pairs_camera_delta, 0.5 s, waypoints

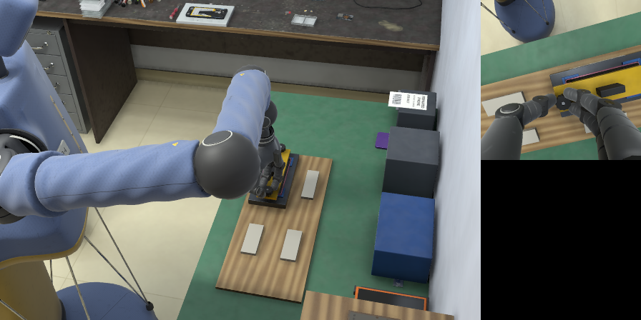R 67 76 1764, 6 73 68, 53 -60 60, 16, tips 0 -19 176, 15 14 176, -15 25 179. Camera 2140, -5 -74 -68

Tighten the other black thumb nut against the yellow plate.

position x=+1 y=+1 z=-1 rotation rx=-0.1 ry=+0.1 rz=+0.0 grip=+33 thumb thumb_x=+0 thumb_y=-19 thumb_z=+1 index index_x=+0 index_y=+26 index_z=+1 middle middle_x=+0 middle_y=+16 middle_z=-1
